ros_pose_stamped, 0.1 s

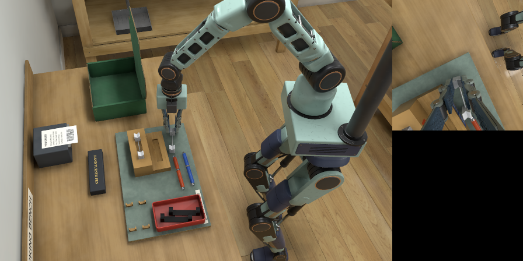R 487 21 53, 0 0 -100, -100 -4 0, 18. Base. Camera 427 920 1118, -2 -64 -77, -100 -1 3
pose: {position: {x: 0.4872, y: 0.0211, z: 0.0535}, orientation: {x: -0.721, y: 0.693, z: -0.003, w: 0.000}}
gripper: {position: 0.0177}
base: {forward: 0.0000, left: 0.0000, turn_left: 0.000}

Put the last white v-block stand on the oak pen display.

pose: {position: {x: 0.4905, y: 0.0237, z: 0.0728}, orientation: {x: -0.724, y: 0.689, z: -0.003, w: 0.000}}
gripper: {position: 0.0090}
base: {forward: -0.0001, left: -0.0001, turn_left: 0.000}
